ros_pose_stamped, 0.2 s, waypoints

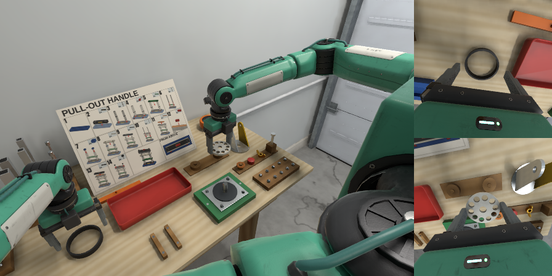R 593 -49 93, 1 0 -100, -2 -100 0, 79. L 595 445 47, 0 -1 -100, -4 -100 1, 106. Base. Camera 103 403 598, 64 -51 -58, -64 -77 -2
right_pose: {position: {x: 0.5933, y: -0.0486, z: 0.0932}, orientation: {x: 1.000, y: -0.010, z: 0.007, w: 0.002}}
right_gripper: {position: 0.0787}
left_pose: {position: {x: 0.5948, y: 0.4454, z: 0.0467}, orientation: {x: 1.000, y: -0.021, z: 0.001, w: 0.005}}
left_gripper: {position: 0.1058}
base: {forward: 0.0000, left: 0.0000, turn_left: 0.000}

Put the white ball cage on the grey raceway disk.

right_pose: {position: {x: 0.5517, y: -0.0192, z: 0.1024}, orientation: {x: 1.000, y: 0.003, z: 0.006, w: 0.003}}
right_gripper: {position: 0.0691}
left_pose: {position: {x: 0.5951, y: 0.4455, z: 0.0472}, orientation: {x: 1.000, y: -0.021, z: 0.001, w: 0.005}}
